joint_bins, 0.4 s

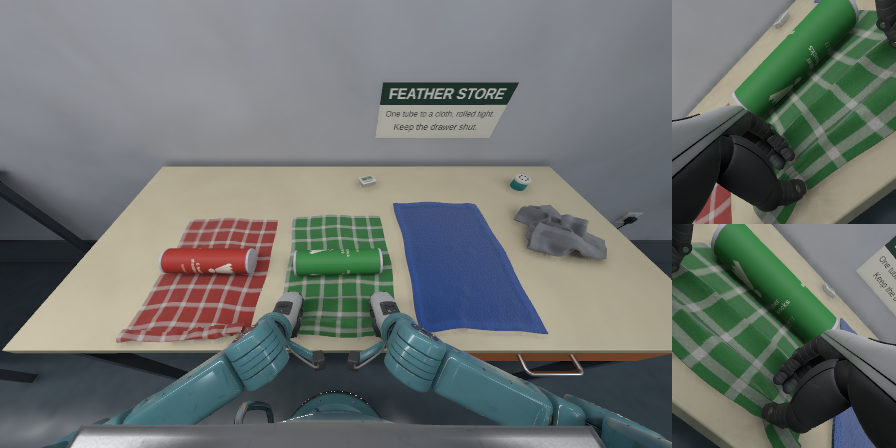R joints 15 29 -62 132 -13 -93 64, 320 -96 815, 1 0 -100, 100 0 1, 24, tips 15 28 124, 21 67 126, 4 67 126. L joints 8 26 -55 132 -16 -91 57, 319 95 815, 1 -1 -100, -100 0 -1, 24, tips 15 -27 124, 21 -67 125, 4 -67 125. Torso joints 319. Base. Head 0 49. Camera 141 0 1372, 66 0 -75, 0 -100 0

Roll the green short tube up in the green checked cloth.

129 128 128 128 129 127 127 0 129 143 123 127 119 125 128 123 126 128 128 128 128 128 129 128 0 130 109 120 127 141 124 128 136 126 128 128 128 128 128 128
